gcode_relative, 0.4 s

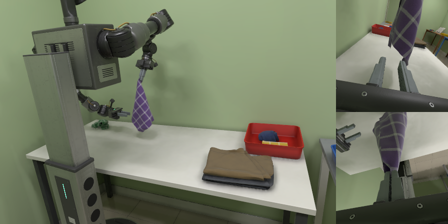R 469 -48 406, -50 10 -86, -8 -99 -8, 2. L 463 102 155, 6 -100 -7, -100 -6 0, 26. Base. Camera -743 -928 636, 83 48 -30, 48 -87 -8

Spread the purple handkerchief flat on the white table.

T1 G91 G1 X0.0 Y0.0 Z0.0 A0.0 B0.0 C0.0 S0.0
T2 G91 G1 X5.2 Y-49.2 Z-8.8 A-2.7 B-0.3 C1.7 S25.8
